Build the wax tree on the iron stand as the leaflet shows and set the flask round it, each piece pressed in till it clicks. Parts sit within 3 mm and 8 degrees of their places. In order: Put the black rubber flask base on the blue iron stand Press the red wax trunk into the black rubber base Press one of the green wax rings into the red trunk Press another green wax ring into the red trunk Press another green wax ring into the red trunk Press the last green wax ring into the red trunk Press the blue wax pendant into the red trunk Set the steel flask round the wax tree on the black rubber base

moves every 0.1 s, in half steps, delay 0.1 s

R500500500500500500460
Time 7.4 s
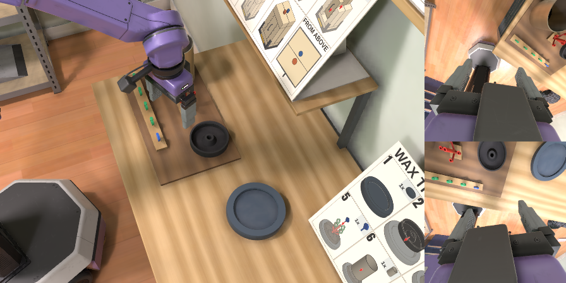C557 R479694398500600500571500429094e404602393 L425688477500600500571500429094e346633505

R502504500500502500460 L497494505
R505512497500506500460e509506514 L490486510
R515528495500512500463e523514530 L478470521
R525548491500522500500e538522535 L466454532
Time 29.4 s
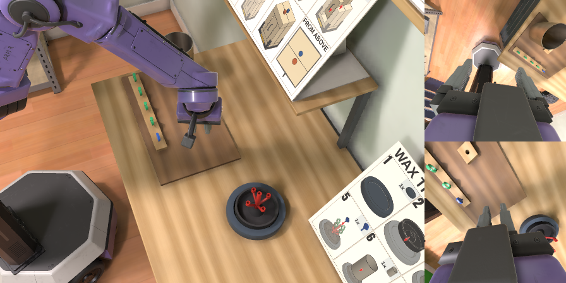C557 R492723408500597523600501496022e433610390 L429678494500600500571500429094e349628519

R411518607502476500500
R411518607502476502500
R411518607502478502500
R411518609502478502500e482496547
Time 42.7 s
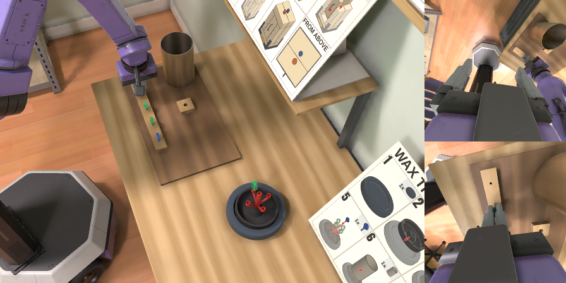C557 R451743452494599513593500537007e427613420 L429678494500600500571500429094e349628519

R547454482
R580458470
R606466459
R620474449
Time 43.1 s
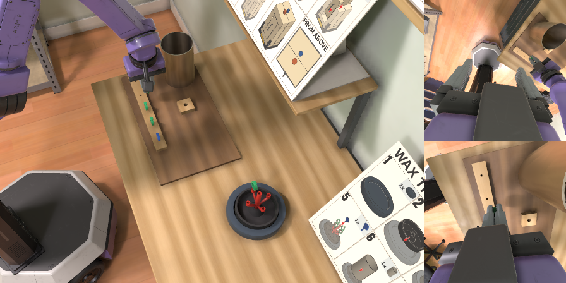C557 R459736449494599514593500537007e426611416 L429678494500600500571500429094e349628519

R624478438
R617480427
R611480418e541516462
R604478412e536516459
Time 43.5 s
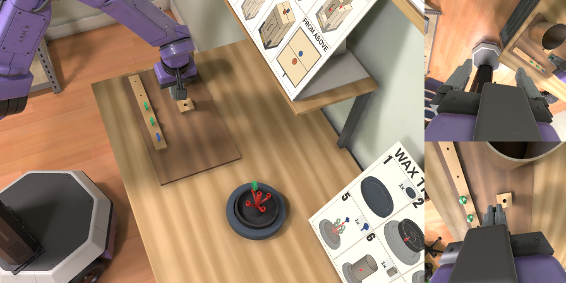C557 R479732439494599514593501537007e433613409 L429678494500600500571500429094e349628519

R600478405
R595478400
R590480395
R582480390
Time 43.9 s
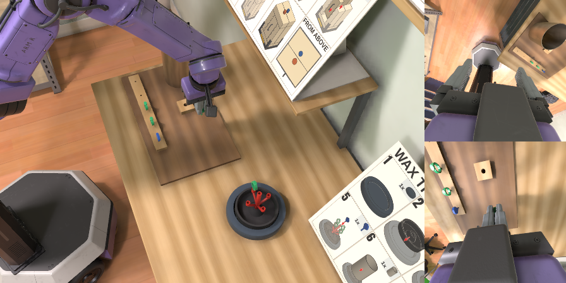C557 R496729423494599514593500537007e440616401 L429678494500600500571500429094e349628519

R580480386
R575478385
R575478383e528528451
R573480384
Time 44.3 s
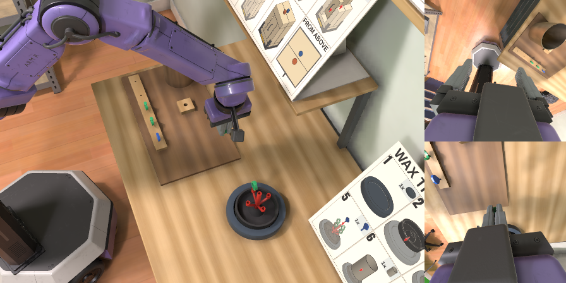C557 R509725404494599514593500537007e445620391 L429678494500600500571500429094e349628519

R573480382
R571482382
R571482382
R568486389
